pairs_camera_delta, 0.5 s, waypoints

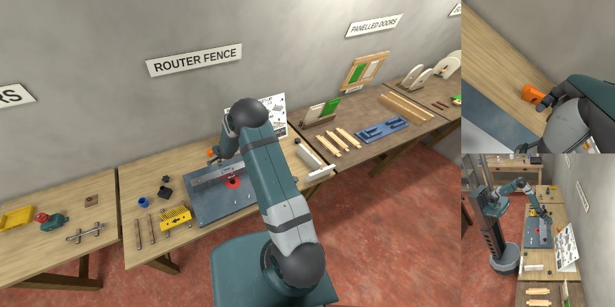R -73 37 1017, -1 62 79, -36 -74 57, 37, tips 15 11 124, 15 83 125, 6 43 74. Base. Camera 925, 0 -62 -78

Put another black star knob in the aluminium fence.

position x=-196 y=+41 z=-20 rotation rx=-0.3 ry=-10.9 rz=-14.1 grip=+1 thumb thumb_x=+0 thumb_y=+0 thumb_z=+0 index index_x=+0 index_y=+0 index_z=+0 middle middle_x=+0 middle_y=+0 middle_z=+0 | base forward=+0 left=+0 turn_left=+0.0
